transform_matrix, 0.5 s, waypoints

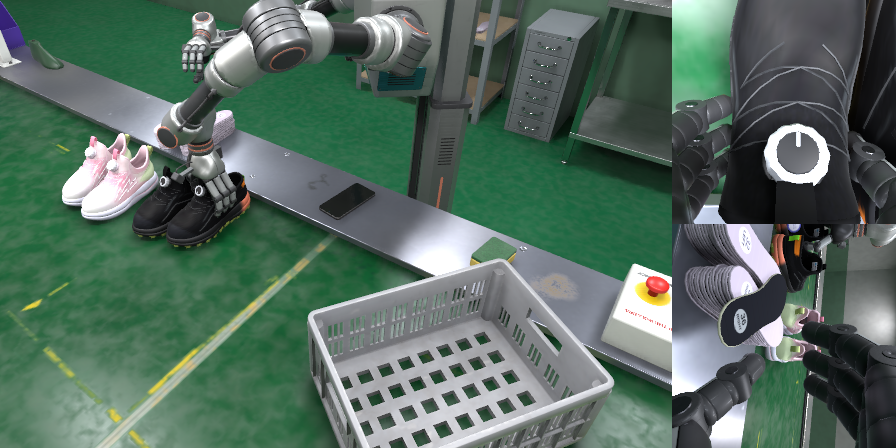R 636 -202 142, 7 95 -31, 2 31 95, 28, tips 0 -23 145, 23 22 147, 0 22 147, -23 22 147. L 542 346 44, 0 0 -100, 75 -66 0, 75, tips 0 50 145, 23 -44 147, 0 -43 147, -23 -42 147. Camera 312 1411 833, -6 -77 -64, -100 8 0
right matrix: -0.997 0.021 0.073 0.636 0.076 0.308 0.948 -0.202 -0.003 0.951 -0.309 0.142; gripper: 0.028; thumb: 0.000 -0.023 0.145; index: 0.023 0.022 0.147; middle: 0.000 0.022 0.147; ring: -0.023 0.022 0.147
left matrix: 0.665 0.747 -0.003 0.542 0.747 -0.665 -0.001 0.346 -0.003 -0.002 -1.000 0.044; gripper: 0.075; thumb: 0.000 0.050 0.145; index: 0.023 -0.044 0.147; middle: 0.000 -0.043 0.147; ring: -0.023 -0.042 0.147

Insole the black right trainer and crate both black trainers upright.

right matrix: -0.997 0.022 0.074 0.636 0.077 0.312 0.947 -0.202 -0.002 0.950 -0.312 0.142; index: 0.023 0.021 0.146; middle: 0.000 0.021 0.146; ring: -0.023 0.021 0.146
left matrix: 0.665 0.747 -0.004 0.540 0.747 -0.665 -0.001 0.346 -0.003 -0.002 -1.000 0.052; gripper: 0.058; thumb: 0.000 0.017 0.140; index: 0.023 -0.026 0.145; middle: 0.000 -0.025 0.145; ring: -0.023 -0.023 0.144
